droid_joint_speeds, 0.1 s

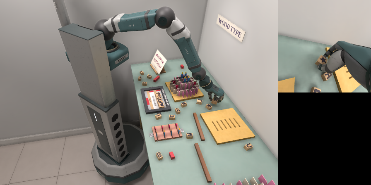R joints 69 70 81 -11 14, 318 -611 41, 16 -1 -99, 17 -98 3, 14, tips 16 26 124, 16 67 125, 7 43 66. Torso joints 817. Base. Camera -569 -762 824, 57 49 -66, 62 -79 -5

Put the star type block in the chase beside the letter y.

[0.00, -0.43, 0.28, 0.15, 0.00, 1.00, 0.000, 0.000, 0.000, 0.000, 0.000, 0.000, 0.000, 0.010, -0.009, 0.000, 0.000, 0.000, 0.00]
